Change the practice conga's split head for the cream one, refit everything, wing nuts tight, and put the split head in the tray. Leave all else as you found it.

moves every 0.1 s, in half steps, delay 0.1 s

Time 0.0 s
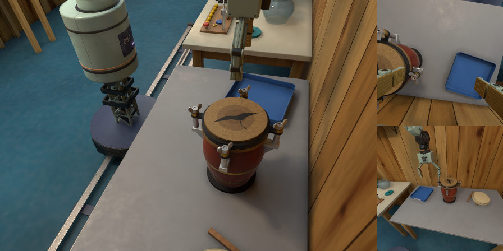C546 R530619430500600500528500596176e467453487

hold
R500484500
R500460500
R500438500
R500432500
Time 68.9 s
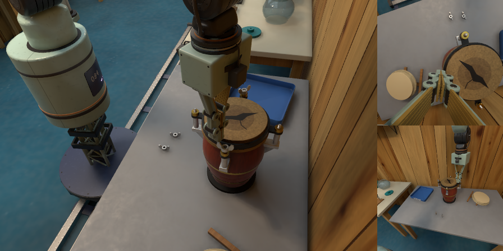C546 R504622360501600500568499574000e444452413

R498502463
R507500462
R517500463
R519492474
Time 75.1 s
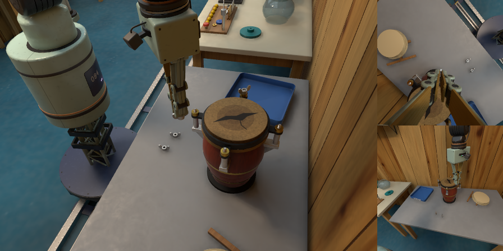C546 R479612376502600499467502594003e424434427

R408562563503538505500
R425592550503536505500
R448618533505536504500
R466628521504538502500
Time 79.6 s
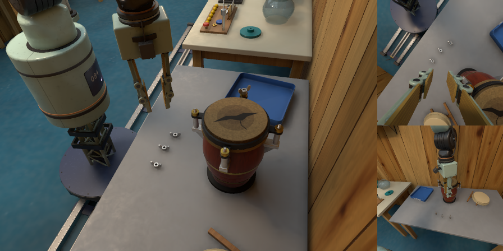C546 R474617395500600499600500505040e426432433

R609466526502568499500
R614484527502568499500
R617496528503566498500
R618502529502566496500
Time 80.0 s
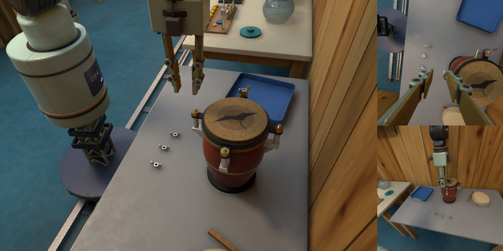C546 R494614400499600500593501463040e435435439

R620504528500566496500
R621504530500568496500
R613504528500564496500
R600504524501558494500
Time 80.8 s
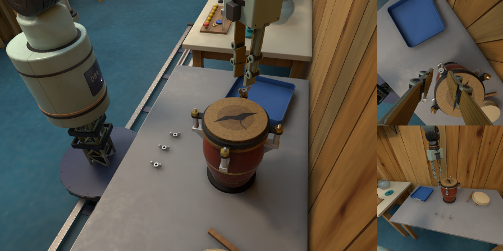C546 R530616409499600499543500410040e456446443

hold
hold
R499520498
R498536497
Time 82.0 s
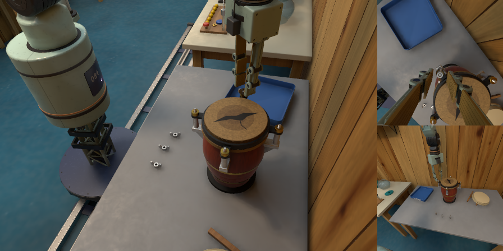C546 R530624409500600500543500410033e460450441

hold
hold
hold
hold
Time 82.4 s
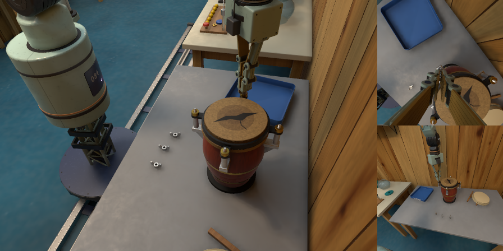C546 R530624409500600500543500410003e460450441

hold
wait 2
R500500500500466500500
R500500500500432500500
R500500500500416500500
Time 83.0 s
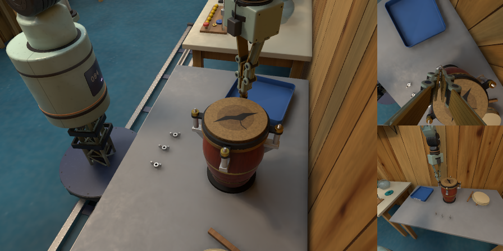C546 R530624409500600500569500427003e460450441

R500500500500416500500
R500500500500416500500
R500500500500416500500
R500500500500414500500
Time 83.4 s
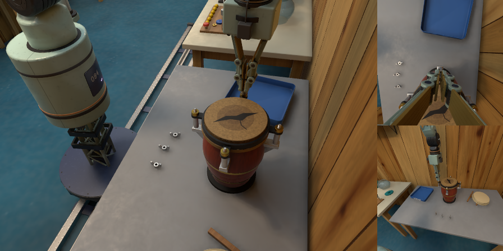C546 R530624409500600500596500472003e460450441

R500500500500414500500
R500500500500416500500
R500500500500416500500
R500500500500416500500
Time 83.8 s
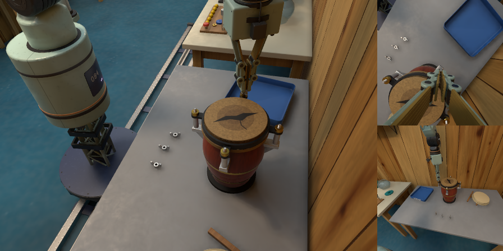C546 R530624409500600500594500533003e460450441

R500500500500414500500
R500500500500434500510
R500500500500466500505
hold
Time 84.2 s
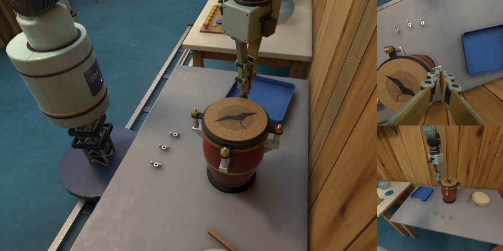C546 R530624409500600500570499571010e460450441

hold
R508500490
R523498476
R536500463
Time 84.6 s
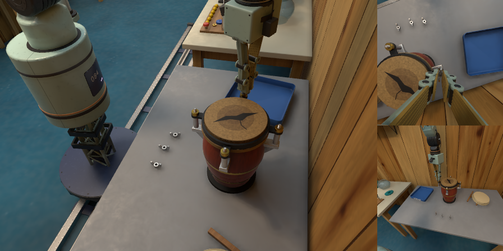C546 R533623406500600500570499571011e461451440

R541500460
R540502482500500500500
R538500519
R513500551
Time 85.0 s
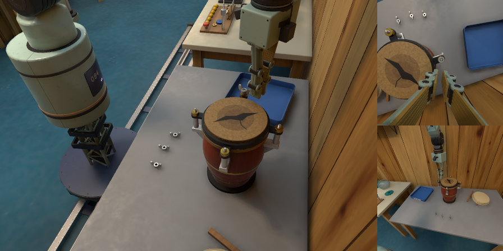C546 R540624404499600502570499571011e465455438

R475500568
R449498561499500498489
R451498543
R462500522
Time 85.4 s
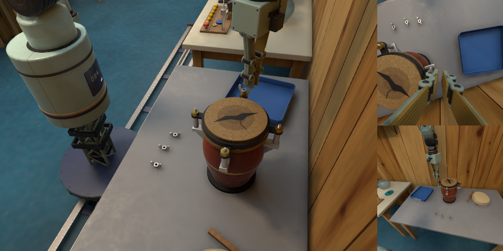C546 R534624415501600500570500571000e461450445

R461500510
R464500499
R465500489
R471500480
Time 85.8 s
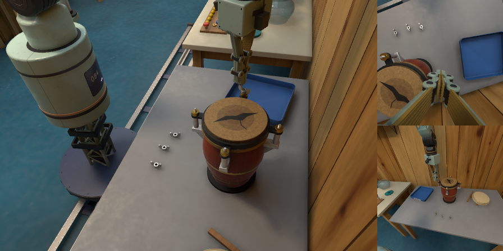C546 R525624416501600500570499571000e457447445

R474500474
R486500466
R495500463
R506500461
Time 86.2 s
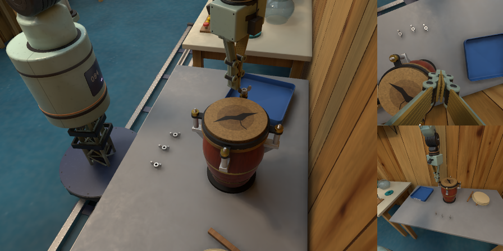C546 R523624409500600501570499571000e456447441

R515500464
R525500468
R531500471
R537504479
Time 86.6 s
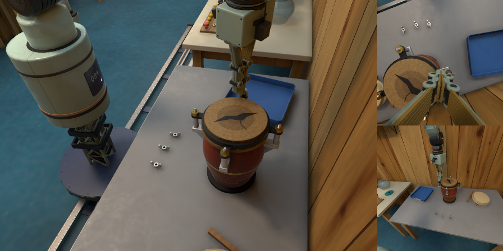C546 R528623402500600501570499571000e458450437

R539500490
R538500500
R535502511
R531500518
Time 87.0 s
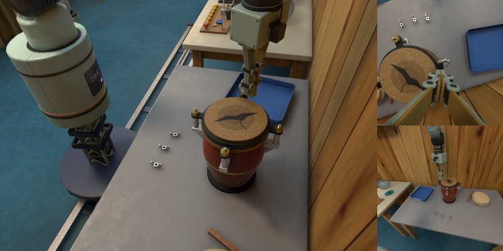C546 R534623402499600501570500571000e462453437

R526500526
R514500534
R503500538
R493500538
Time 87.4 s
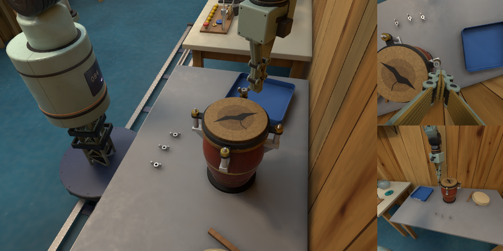C546 R538624409500600500570500571000e464453441

R483498537
R482500528
R488498515
hold
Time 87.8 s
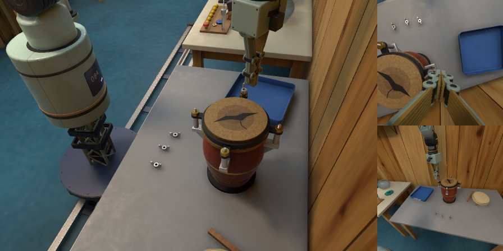C546 R535623414501600500570500571000e462451444

hold
hold
R488502507
R473502517
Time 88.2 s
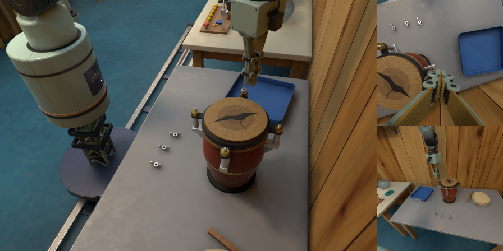C546 R533624415500600501570500571000e462451444

R463500516
R462498507
R466498495
R465500486
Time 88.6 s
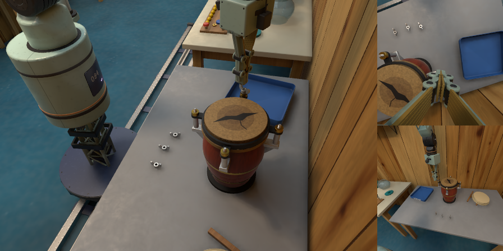C546 R526623416501600500570499571000e458447445

R472500478
R479500471
R492498465
R501500461
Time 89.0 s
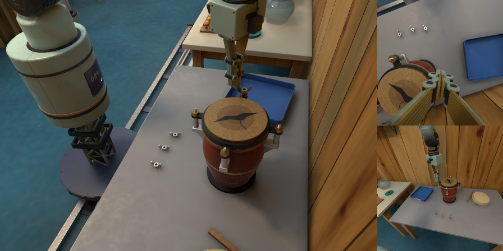C546 R522623411500600501570499571000e455447441

R513500461
R520502464
R527500468
R533502474
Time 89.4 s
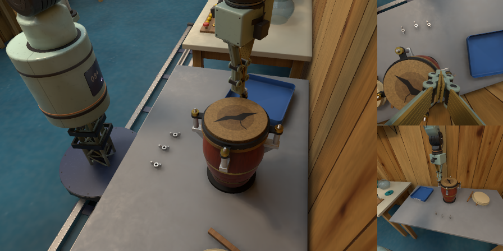C546 R527623403500600501570499571000e457449437

R536500486
R537500495
R538502507
R535500514
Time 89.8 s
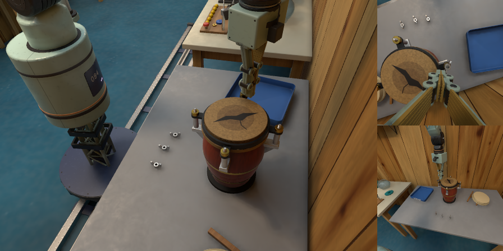C546 R534623402499600501570500571000e461453437

R528500522
R519500530
R509500537
R500500538
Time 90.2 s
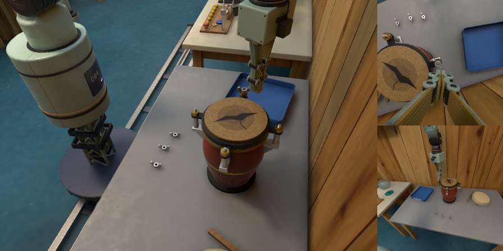C546 R538623409500600500570500571000e464453440

R489498538
R480500536
R471500533
R466500524
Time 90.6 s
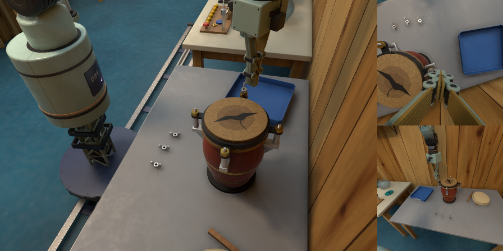C546 R534623415500600500570500571000e462450445

R464498514
R463498505
R464500495
R465502486
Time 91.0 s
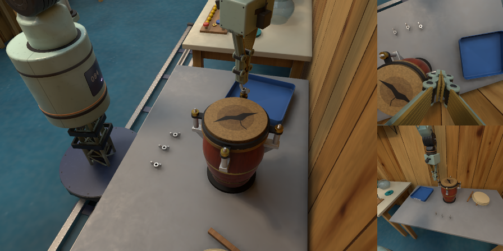C546 R527623416501600500570499571000e458447445

R471500476
R481500470
R494500464
R501500461
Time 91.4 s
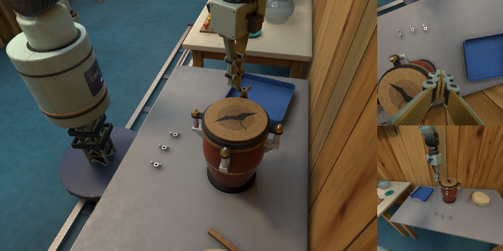C546 R523623411500600501570499571000e455447441

R511500462
R518500465
R527500468
R533502474
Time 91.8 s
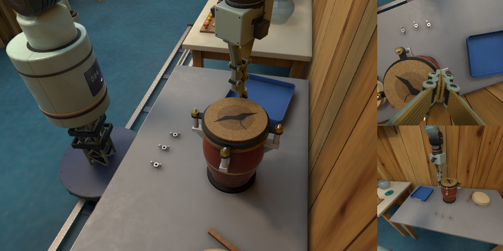C546 R526623403500600501570499571000e457449437

R538502485
R539500494
R535500506
R535502514
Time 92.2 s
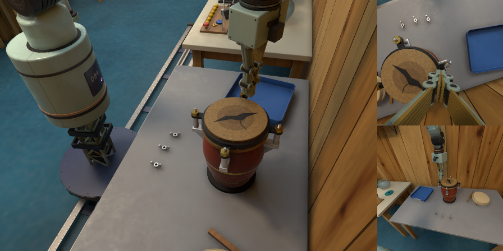C546 R534623402499600501570500571000e461453437

R527500523
R521500529
R509498537
R500500538
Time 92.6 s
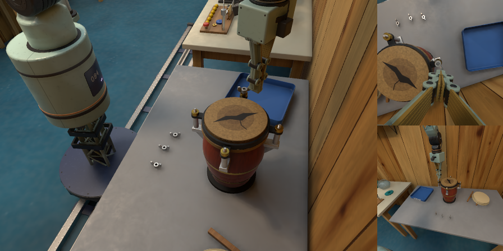C546 R538623407500600500570500571000e464453440

R489500538
R481500533
R482500521
hold
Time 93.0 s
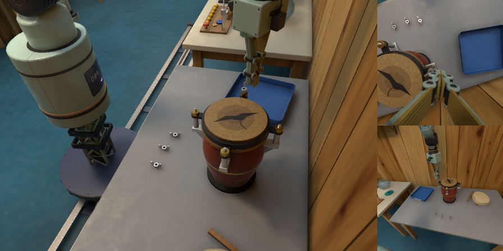C546 R535623414500600500570500571000e462451444

R500500500
hold
R498500501
R486500509
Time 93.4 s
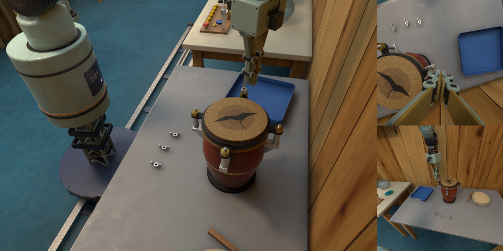C546 R535623414500600501570500571000e462451444

R473500517
R466498517
R462500507
R464500495
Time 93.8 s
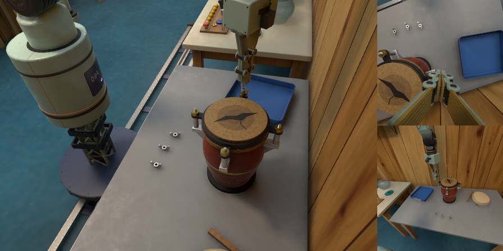C546 R529623417501600500570499571000e458447445

R465500486
R473500477
R481498470
R492498465
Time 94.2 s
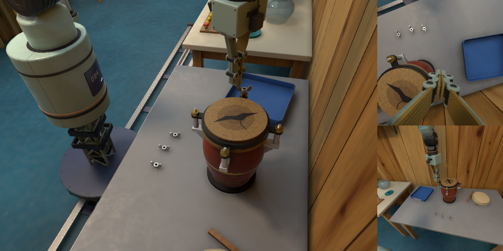C546 R523623413501600501570499571000e455446443

R501500461
R513500464
R519498467
R515486479
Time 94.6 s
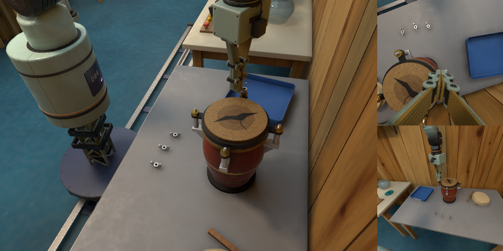C546 R525622405500600501570499571000e456448439

R506480491497504499500
R507478507497528499500
R511486514498556501540
R517496515498570501500
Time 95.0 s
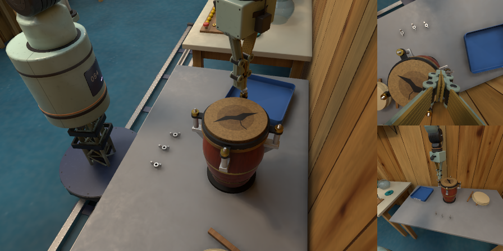C546 R527618406500600500586500551000e455447440

R515494516500572500500
R513492518500574500500
R512496516500568500500
R509498511500544500500
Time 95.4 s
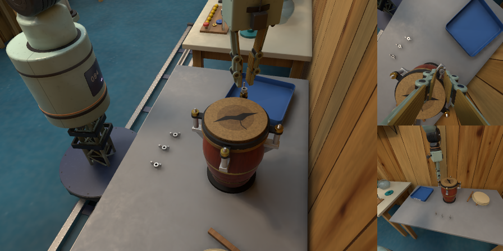C546 R530617409500600500600500503040e456447442

hold
hold
hold
R501514497502506499500
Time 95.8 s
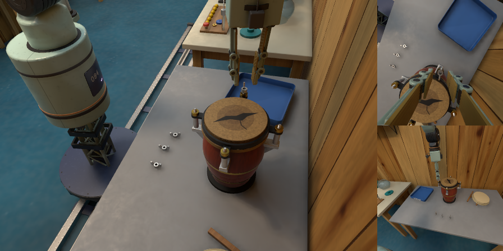C546 R530617409500600500600500501040e456447443

R501526497502510499500
R502530499500508500500
R498522501
hold
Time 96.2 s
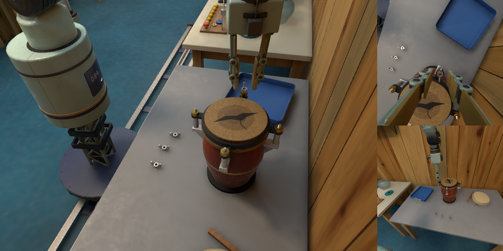C546 R530622409500600500600500496040e459449441

R500504500
hold
R500500500500500500460
hold
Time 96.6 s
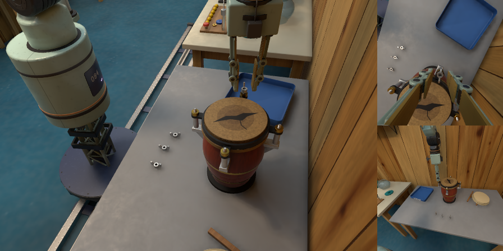C546 R530623409500600500600500496040e459450441

hold
hold
hold
hold
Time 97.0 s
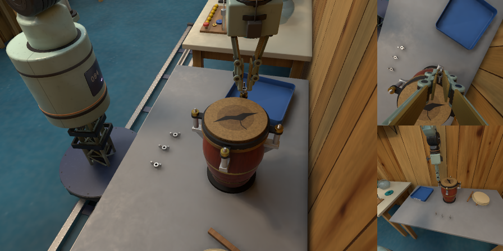C546 R530623409500600500600500496003e459449441

hold
hold
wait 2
R500500500500466500500
R500498500500432500500
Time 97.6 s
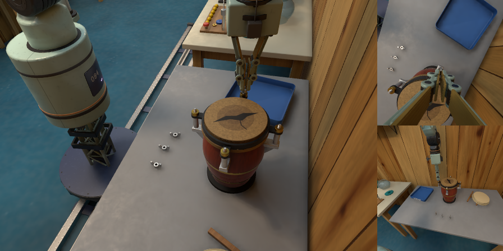C546 R530623409500600500600500504003e459449441

R500498500500416500500
R500498500500414500500
R500498500500414500500
R500496500500414500500
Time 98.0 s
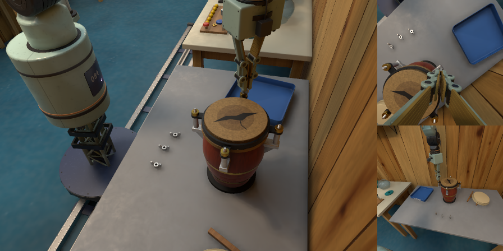C546 R530623409500600500584500555003e459449441

R500496500500414500500
R500496500500414500500
R500496500500416500500
R500496500500414500500
